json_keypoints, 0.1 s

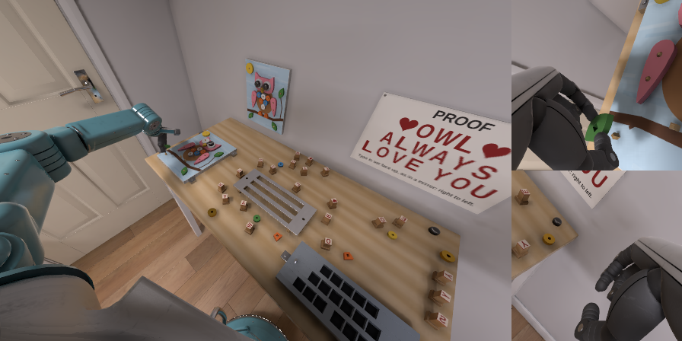R 329 -473 166, 0 0 -100, 99 -17 0, 9, tips 18 29 106, 18 64 108, 7 43 74. L 546 624 54, -12 14 -98, -77 -64 1, 9, tips 18 -30 106, 18 -63 108, 7 -44 63. Base. Head 23 46. Camera 160 31 520, 64 27 -72, 39 -92 0
{"right": {"points": [329.2, -472.9, 286.4, 315.0, -470.8, 166.4, 343.9, -475.7, 166.4], "thumb": [17.7, 29.5, 106.3], "index": [17.6, 64.4, 107.7], "middle": [6.6, 43.0, 73.9]}, "left": {"points": [560.8, 607.5, 171.6, 534.8, 614.6, 53.7, 557.1, 633.1, 53.5], "thumb": [17.7, -29.7, 106.4], "index": [17.7, -63.0, 107.8], "middle": [6.7, -44.4, 62.8]}, "base": [0.0, 0.0, 0.000], "head": [0.398, 0.800]}

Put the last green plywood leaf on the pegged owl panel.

{"right": {"points": [329.4, -473.4, 286.6, 315.2, -471.2, 166.6, 344.2, -476.2, 166.6], "thumb": [17.6, 29.6, 106.2], "index": [18.3, 64.8, 108.2], "middle": [6.6, 43.1, 74.0]}, "left": {"points": [560.0, 616.8, 152.4, 537.3, 627.7, 34.6, 552.2, 641.0, 34.7], "thumb": [17.6, -33.8, 104.4], "index": [18.9, -56.3, 104.8], "middle": [6.7, -44.4, 62.7]}, "base": [0.0, -0.1, 0.000], "head": [0.397, 0.800]}
